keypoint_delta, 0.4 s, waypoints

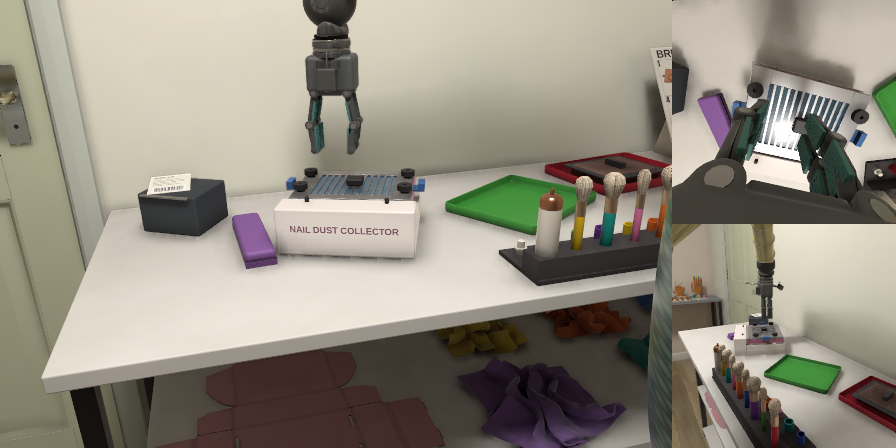R -12 232 988, -1 100 1, 98 1 -22, 51. Base. Camera 387, -2 37 93, 100 4 0

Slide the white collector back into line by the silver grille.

R531510479501500495502499501 B500500500
